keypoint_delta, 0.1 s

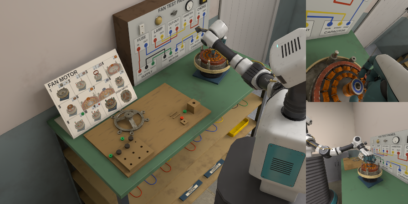R 298 946 1451, -2 100 1, 29 0 96, 24, tips 17 20 106, 17 74 108, 6 44 70, -10 41 63, -22 40 56. Base. Camera 1098, -3 67 74, 100 4 0

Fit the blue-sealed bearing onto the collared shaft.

R499496499504500504501501495t500500500i500500500m500500504r500500502l500501501 B500500500
